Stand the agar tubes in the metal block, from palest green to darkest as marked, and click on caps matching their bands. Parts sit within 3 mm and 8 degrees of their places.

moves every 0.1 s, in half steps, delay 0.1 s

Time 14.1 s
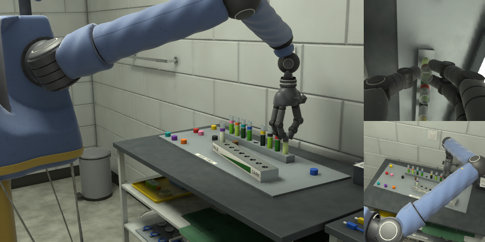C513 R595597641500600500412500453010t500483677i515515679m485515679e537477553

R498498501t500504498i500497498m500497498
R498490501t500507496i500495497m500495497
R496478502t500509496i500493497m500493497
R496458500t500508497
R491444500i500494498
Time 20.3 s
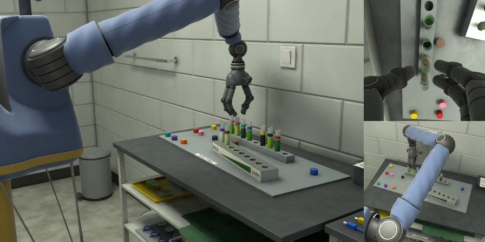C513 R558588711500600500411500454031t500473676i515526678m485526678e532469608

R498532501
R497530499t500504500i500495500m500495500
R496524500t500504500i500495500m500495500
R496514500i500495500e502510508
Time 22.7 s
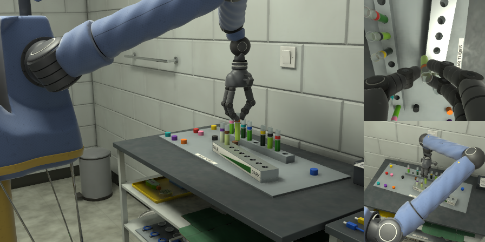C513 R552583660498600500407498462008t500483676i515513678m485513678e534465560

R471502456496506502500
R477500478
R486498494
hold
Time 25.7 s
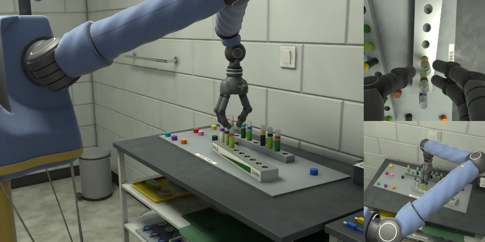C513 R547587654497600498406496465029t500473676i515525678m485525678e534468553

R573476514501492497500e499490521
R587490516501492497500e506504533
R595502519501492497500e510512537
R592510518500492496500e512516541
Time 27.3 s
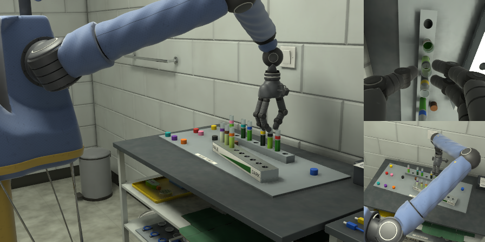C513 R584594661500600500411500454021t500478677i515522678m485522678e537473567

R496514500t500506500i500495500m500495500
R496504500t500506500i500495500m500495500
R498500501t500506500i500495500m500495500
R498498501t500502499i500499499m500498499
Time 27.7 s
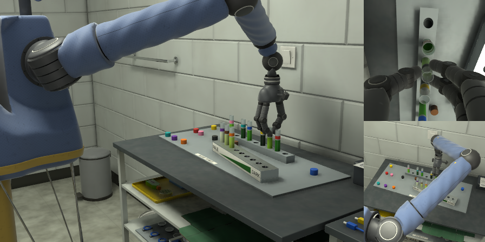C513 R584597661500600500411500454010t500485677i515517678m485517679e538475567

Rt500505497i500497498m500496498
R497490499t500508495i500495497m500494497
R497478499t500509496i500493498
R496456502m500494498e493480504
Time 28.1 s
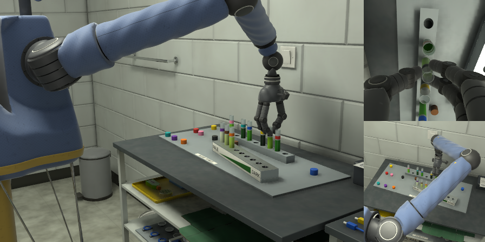C513 R584597661500600500411500454008t500486676i515517678m485516678e538475567

R491444500e490474498
R469450487500504500500e490478480
R444464470498506501500
R427470459499506503500
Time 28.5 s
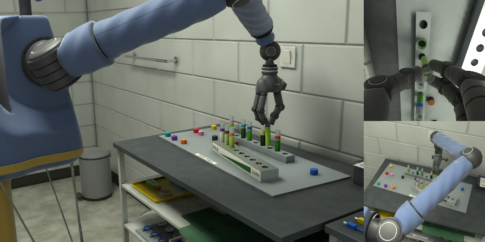C513 R580587659500600500410500455008t500486676i515516678m485516678e536469564

R421472455499508503500
R417484453497508504500e490498442
R416494455497508504500e491500446
R425500460498508505500e491506453
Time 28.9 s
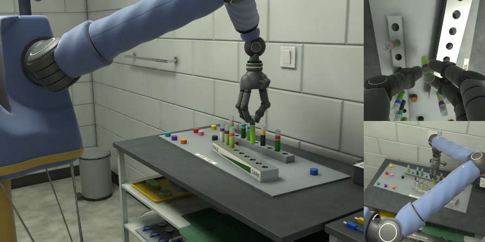C513 R563583649499600500408499460008t500486676i515516678m485516678e533467550

R438502467498506505500
R454502476497506504500
R470500486
R484498495499502503500
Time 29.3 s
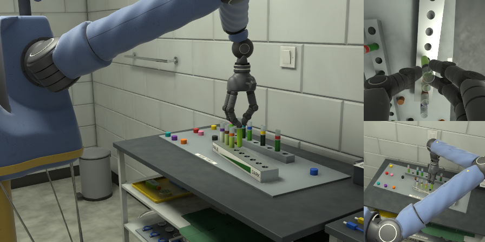C513 R552584642498600499406497465008t500486676i515516678m485516678e531467541

hold
hold
hold
R495502507498500501500
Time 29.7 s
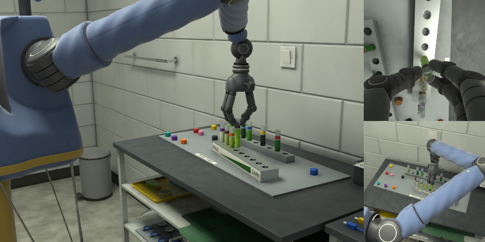C513 R551584642496600499406496466007t500486676i515516678m485516678e531468540

R493506513
R496508513
R497510508
R497512504
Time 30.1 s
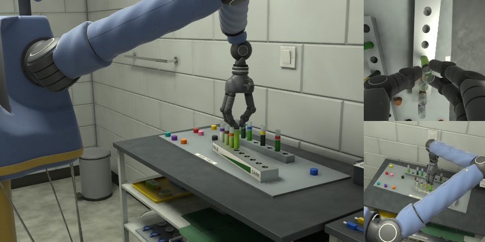C513 R550586644496600498406495466007t500486676i515516678m485516678e532468543

R496516502
R496522500
R496530500e508516503
R498530501
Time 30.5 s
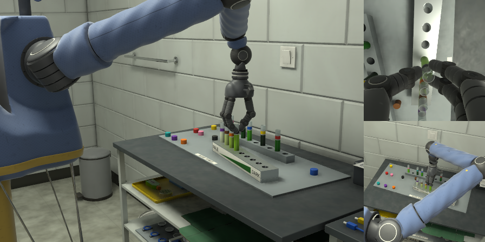C513 R550591644496600498406495466008t500486676i515516678m485516678e533470544

R498520501
R497508499
R496500500
hold
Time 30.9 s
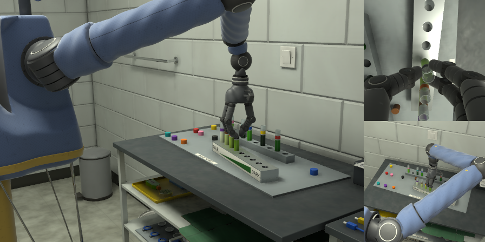C513 R550595644496600498406495466007t500486676i515516678m485516678e534472545

hold
R498498501t500505498i500495498m500495498
R498496501t500502499i500498499m500498499
Rt500499500i500501500m500501500
R497494499t500498500i500502500m500502500
R497488499t500497500i500503500m500504500
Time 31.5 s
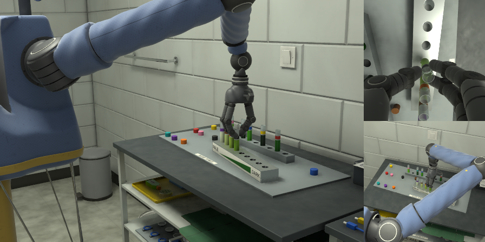C513 R550595644496600498406495466010t500485676i515517678m485517678e534472545

R496480502t500496500i500504500m500504500
R496466502t500489500i500510500m500510500
R496454506i500507500m500507500
R498458530500498500500e498478526
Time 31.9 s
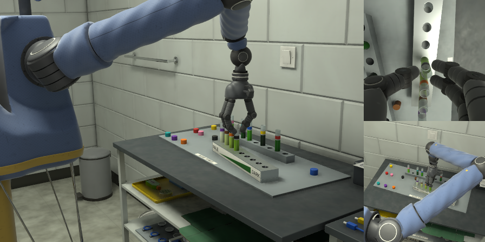C513 R550589644496600498406496466024t500477676i515524678m485524678e533471544

R499466559499496498500t500497500e502478557
R502476587499496498500e508484581
R502484600501496497500e509490592
R501492603501496497500e508494595
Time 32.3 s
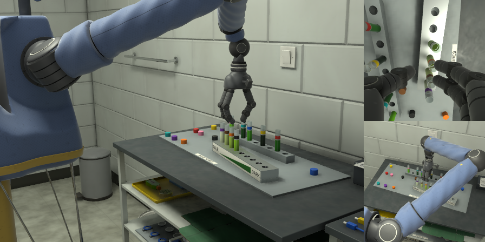C513 R551583659497600498407496463032t500472676i515526678m485526678e533466555

R499496604502496499500e506500596
R501496603502496499500
R501498603503494496500
R501502603503494496500
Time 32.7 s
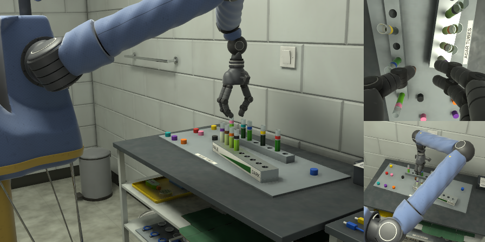C513 R551583681497600498408497460032t500472676i515526678m485526678e534464577

R501504603503496496500
R502506605503496496500e491512601
R501508603503496496500e486512599
R500512592503496496500
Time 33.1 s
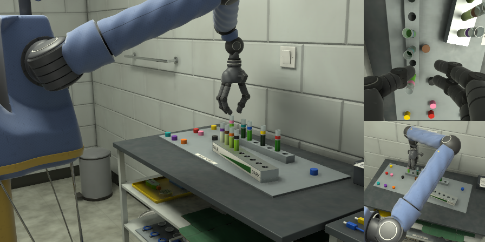C513 R552585704499600499410498457032t500472676i515526678m485526678e533466599

R500514579503496496500
R501510555504496498500
R499508532
R498502514501498497500
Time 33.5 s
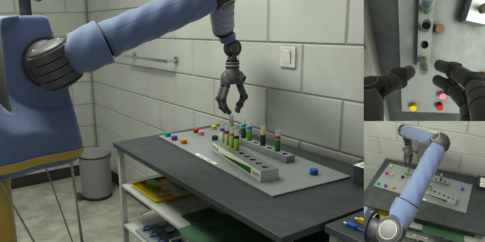C513 R553588720499600500411499454032t500472676i515526678m485526678e530469615

hold
hold
hold
R498512501t500505500i500495500m500495500
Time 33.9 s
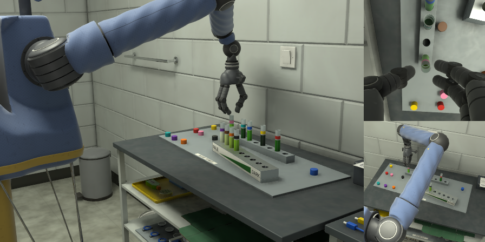C513 R553588721500600500411500454032t500472676i515526678m485526678e529470617

R498526501
R498532501i500495500m500495500
R496530502t500505500i500495500m500495500
R496522500i500495500m500495500
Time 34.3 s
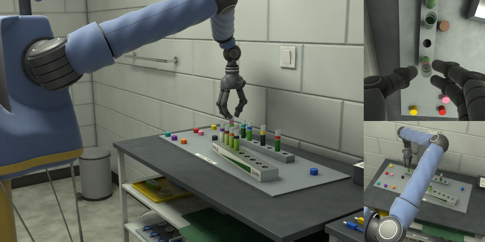C513 R553594721500600500411500454022t500477676i515522678m485522678e530473618

R497514499t500505500i500495500m500495500
R497506499t500505500i500495500m500495500
Rt500505500i500495500m500495500
R496498502t500505500i500495500m500495500
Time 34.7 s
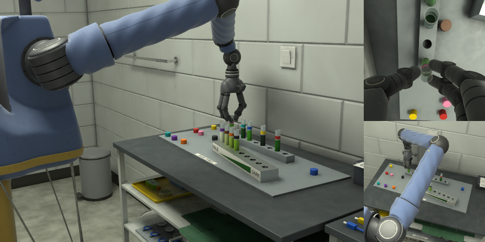C513 R553597721500600500411500454011t500483677i515516678m485516678e531475618

Rt500501499i500499499m500498499
R497490499t500504498i500497498m500496498
R497480499t500508496i500494497m500494497
R497460499t500509496e492480502
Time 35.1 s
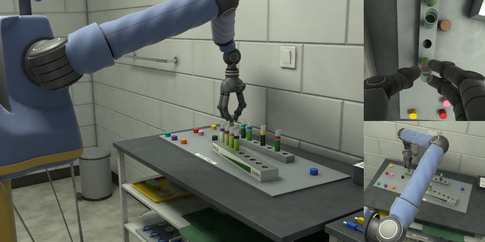C513 R553596721500600500411500454009t500483676i515515678m485515678e531475618

R494444496i500494498m500494498e489470497
R481448472500502500500t500508497e500472469
R471464439499504503500e511480438
R482474413499504503500e516486418
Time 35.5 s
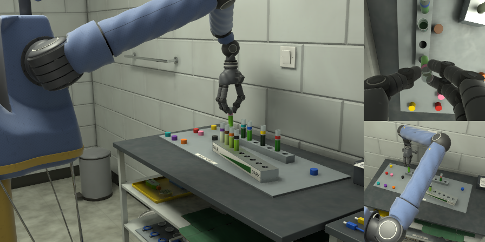C513 R550587716500600500411500454007t500484676i515514678m485515678e530469614

R495484399499504503500e516490409
R506488393498504501500
R511490393498504501500
R513490394497504504500
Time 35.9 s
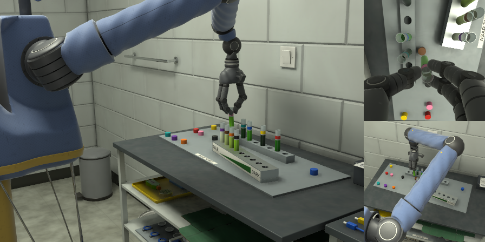C513 R550584694500600500410500457007t500485676i515514678m485515678e533465593

R517492397497504504500
R517494397498504501500e502502411
R516496395498504501500e498502409
R514496396499504503500e496506410
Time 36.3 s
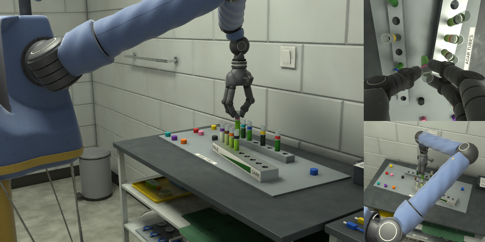C513 R554583671499600500408499460007t500485676i515514678m485515678e534465571

R514498396497504504500
R512498397498504501500
R504500399498504501500
R494498404498504501500e484512416
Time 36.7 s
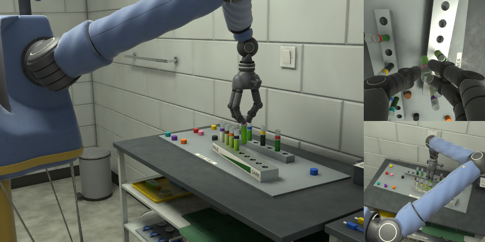C513 R558583648497600500407498463007t500485676i515514678m485515678e533466550

R485500418496504502500
R479500446498504501500
R480500470
R487500488
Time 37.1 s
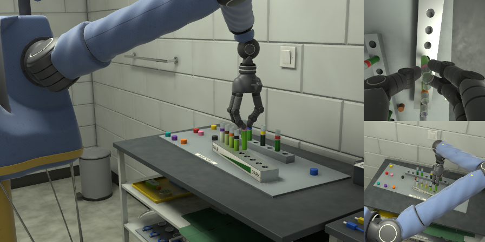C513 R555584633497600500406497465007t500485676i515514678m485515678e529469533

R493498499
R496496502498500501500
hold
R496498500t500507498m500493497
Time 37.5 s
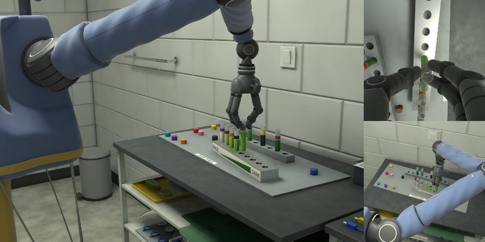C513 R554584632496600499406496465007t500485676i515514678m485515678e529469531

R494500505
R492504511
R493506513
R494508510
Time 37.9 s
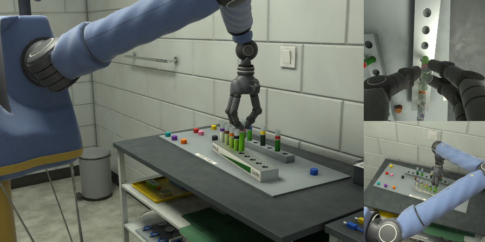C513 R554585633496600499406496465007t500484676i515514678m485514678e529469532

R496512505
R497516499
R497524499
R498532501e508516507
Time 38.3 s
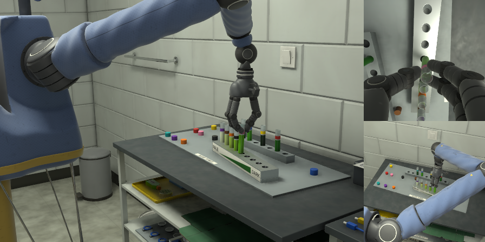C513 R553588634496600499406496465007t500484676i515514677m485514677e530471534

R498536501
R497530499
R495518498
R495510498
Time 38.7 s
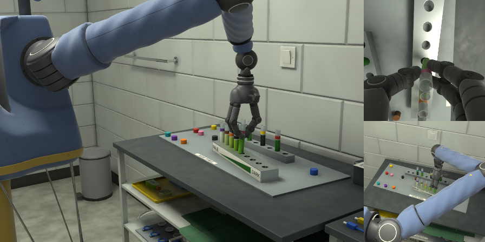C513 R554594634496600499406496465006t500484676i515513677m485512676e532473535

Rt500508497m500497500
Ri500494498
R497498499
R499492494
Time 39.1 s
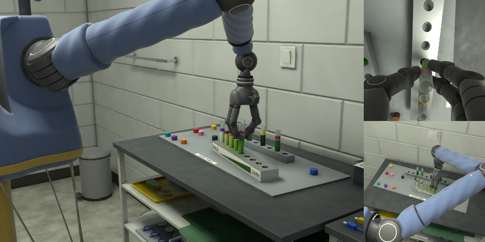C513 R553594634496600499406496465006t500484676i515514677m485512677e532474535

R502484490
R502480490
R500480491
R499488494
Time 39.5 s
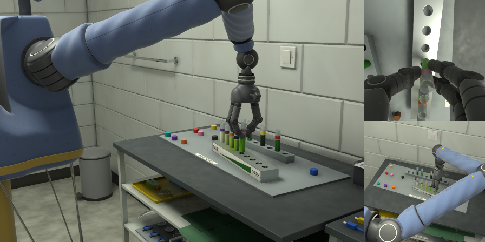C513 R554592632496600499406496465007t500484676i515514678m485512677e531473532

R497494499
hold
hold
R493500508497500495500
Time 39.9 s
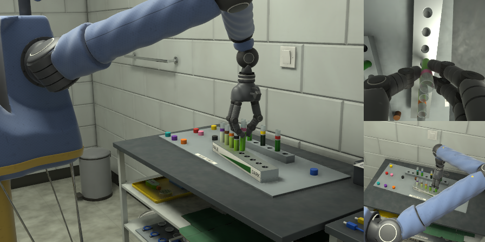C513 R554591632496600499406496465007t500484676i515514678m485512677e530473532

R490504516496500488500
R491506518i500492497m500496498
R492508511
R496512505
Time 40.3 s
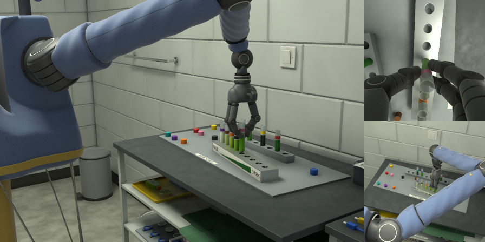C513 R553592634501600497406500466006t500484676i515514678m485512677e531472535

R498516501e505508504
R498524501e506510504
R496530502
R496528502
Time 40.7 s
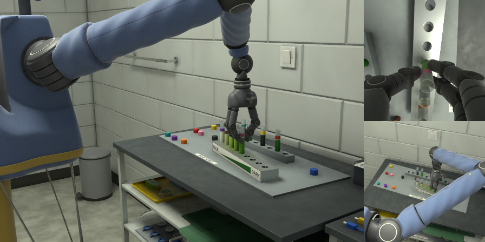C513 R553598635501600497406500465006t500484676i515514678m485512677e532473537

R496520500
R497508499
hold
hold
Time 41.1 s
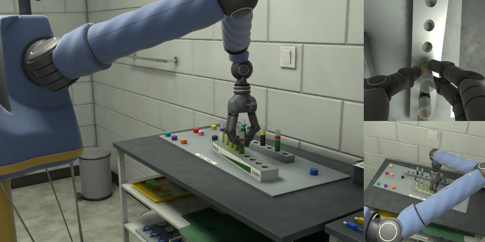C513 R553602634501600497406500465006t500484676i515514678m485512677e533476537

R496500502
Rt500505498i500494498m500497499
R498498501t500502499i500498499m500499499
R498496501t500499500i500501500m500501500
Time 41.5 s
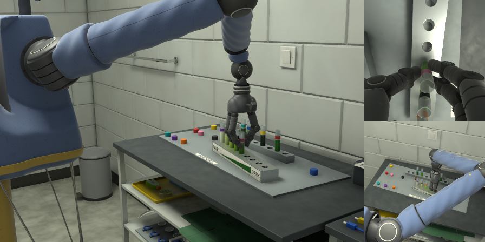C513 R553602635501600497406500465007t500484676i515514678m485512677e534476537

Rt500498500i500502500m500502500
R496494500t500497500i500503500m500504500
R496488500t500496500i500504500m500505500
R496480502t500490500i500511500m500513501
